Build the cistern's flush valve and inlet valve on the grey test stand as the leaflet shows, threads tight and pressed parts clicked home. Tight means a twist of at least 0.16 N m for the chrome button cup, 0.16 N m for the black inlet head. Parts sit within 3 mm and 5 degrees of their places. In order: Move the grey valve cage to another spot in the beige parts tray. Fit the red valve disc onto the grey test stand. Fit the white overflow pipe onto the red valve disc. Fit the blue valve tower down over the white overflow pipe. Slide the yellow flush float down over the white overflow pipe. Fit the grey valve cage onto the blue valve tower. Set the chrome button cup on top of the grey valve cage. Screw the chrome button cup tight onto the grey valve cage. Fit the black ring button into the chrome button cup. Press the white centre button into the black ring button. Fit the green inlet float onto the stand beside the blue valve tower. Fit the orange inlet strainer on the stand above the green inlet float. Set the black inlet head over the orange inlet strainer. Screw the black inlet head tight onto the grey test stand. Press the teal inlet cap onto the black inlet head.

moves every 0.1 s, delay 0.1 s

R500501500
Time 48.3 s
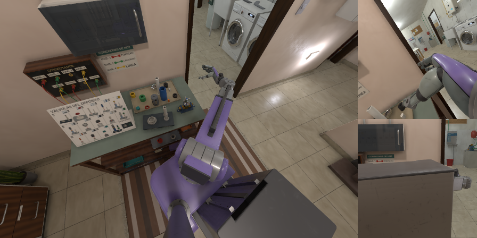C559 R543650442408525530527483595093t515490622i521603619m504605623r487605619l472601598e572642379 E464559

B500497500
B499489500
R500501500 B498478500
B496466500
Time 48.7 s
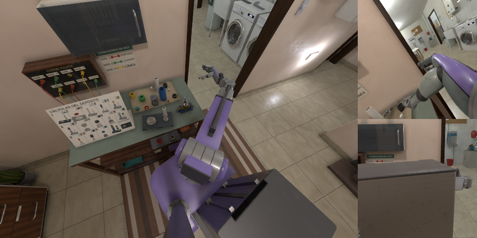C559 R546649444408525530527483595093t515490622i521603619m504605623r487605619l472601598e575642381 E464559

B496457500
B495449501
B494442501
B494438500
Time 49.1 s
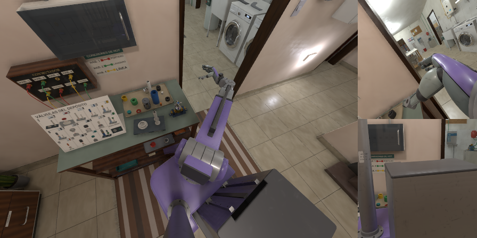C559 R551650448408525530527483595093t515490622i521603619m504605623r487605619l472601598e579642385 E464559

B494435500
B494435500
B494437500
B494441501
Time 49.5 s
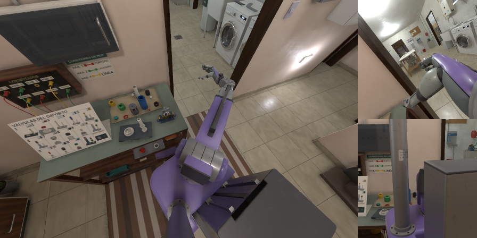C559 R552650450408525530526483595093t515490622i521603619m504605623r487605619l472601598e581642387 E464559

B495447501
B495455500
B496465500
B498475500
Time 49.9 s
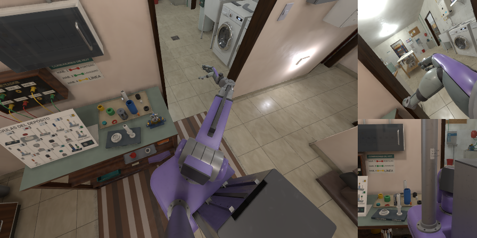C559 R546648446408525530526483595093t515490622i521603619m504605623r487605619l472602598e574640382 E464559

B499486500
hold
hold
hold
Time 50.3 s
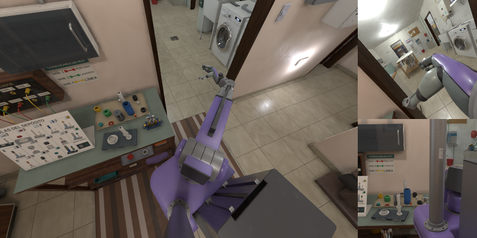C559 R543650440408525531528483595093t515490622i521603619m504605623r487605619l472602598e571642376 E464559

hold
R500501500 E502499
E518496
E548488
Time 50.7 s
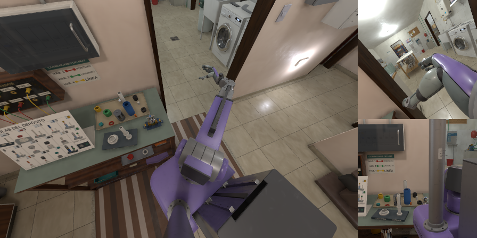C559 R544650440408525532528483594093t515490622i521603619m504605623r487605619l472602598e571642377 E465559

E582480
E608473
E618471
E610473
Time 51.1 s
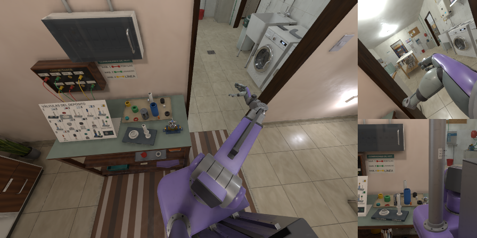C555 R601652421420525554552483584093t515490622i521603619m504605623r487605619l472602598e611644352 E487553

E583480
hold
hold
hold
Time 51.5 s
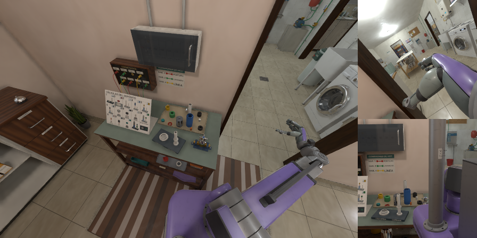C549 R667651366447525581580483558093t515490622i521603619m504605623r487605619l472602598e650643299 E503549

hold
hold
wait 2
R490499509498498498500
R480497519496496496500
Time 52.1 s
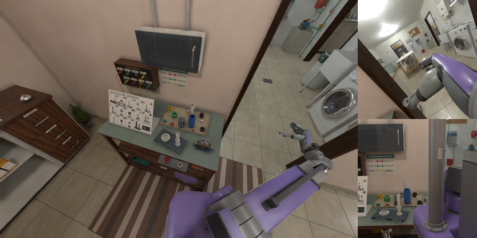C549 R669651363448526582581483557093t515490622i521603619m504605623r487605619l472602598e651643296 E504549

R469495528494494495500
R463493533494493494500
R459493534493492493500
R457493534493491492500
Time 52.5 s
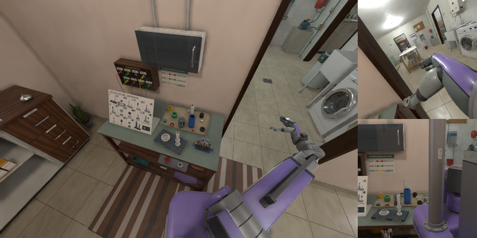C549 R654649376444537574573482565093t515490622i521603619m504605623r487605619l472602598e642636307 E504549

R454493533493491492500
R453492532494492491500
R452492531494492491500
R452493529494491491500
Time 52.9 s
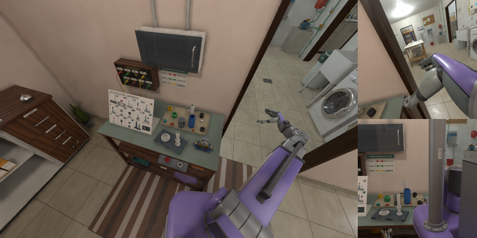C549 R635646389441551562563480575093t515490622i521603619m504605623r487605619l472602598e630629320 E504549

R452493527495491491500
R450493525495491491500
R449493523495492491500
R448494522495492491500
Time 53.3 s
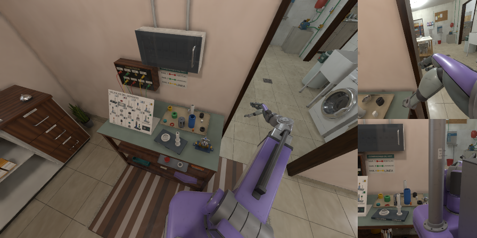C549 R615644399441563551550479584093t515490622i521603619m504605623r487605619l472602598e616622330 E504549

R447494521496492491500
R447494519496491491500
R446494516496491490500
R445494515497491490500
